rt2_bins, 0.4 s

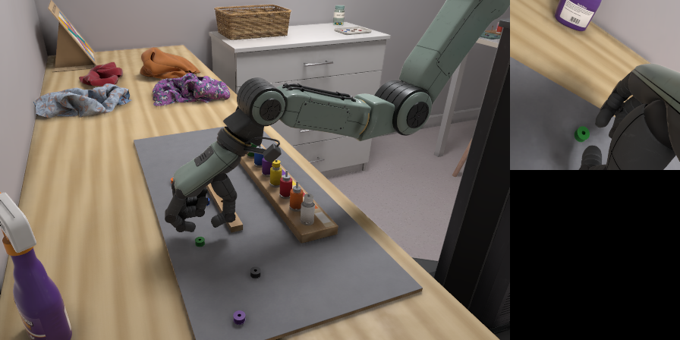R 766 110 33, -1 5 -100, 100 -2 -1, 15, tips 22 32 128, 23 81 130, 8 52 89, -13 49 80. Camera 867 746 512, -26 -83 -48, -95 30 0

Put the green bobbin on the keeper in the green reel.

0 137 134 122 128 128 128 221 128 128 128 128 128 128 128 128 128 128 128 128
